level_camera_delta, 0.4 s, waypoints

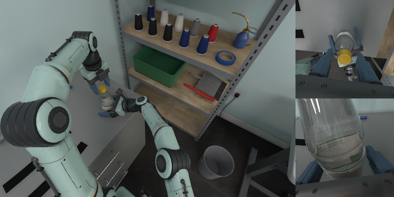R -225 661 446, -92 35 19, 20 0 98, 94. L -205 505 443, 0 100 0, 63 0 77, 54. Camera 723, 0 80 60, 100 0 0

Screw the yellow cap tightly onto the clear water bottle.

R505499499500500500501 L500494500499500500500
